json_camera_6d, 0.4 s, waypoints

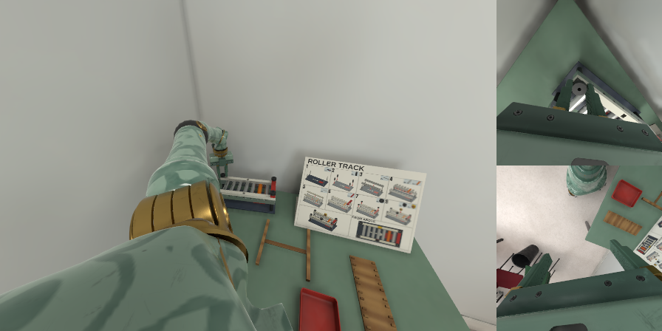R 350 147 -78, 0 85 53, -31 -50 81, 110. L -132 47 861, 0 85 52, 96 -15 24, 25. Base. Head 72 32. Camera 1403, 0 -85 -53
{"right": {"position": [0.350, 0.147, -0.078], "rotation": [-0.950, 0.165, -0.265, -0.313, -0.499, 0.808], "gripper": 0.110}, "left": {"position": [-0.132, 0.047, 0.861], "rotation": [-0.279, -0.499, 0.820, 0.960, -0.145, 0.238], "gripper": 0.025}, "base": [0.000, 0.000, 0.000], "head": [1.252, 0.553]}

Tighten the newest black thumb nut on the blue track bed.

{"right": {"position": [0.350, 0.147, -0.078], "rotation": [-0.950, 0.165, -0.266, -0.313, -0.499, 0.808], "gripper": 0.110}, "left": {"position": [-0.131, 0.046, 0.861], "rotation": [0.447, -0.468, 0.762, 0.894, 0.236, -0.380], "gripper": 0.000}, "base": [0.000, 0.000, 0.000], "head": [1.251, 0.553]}
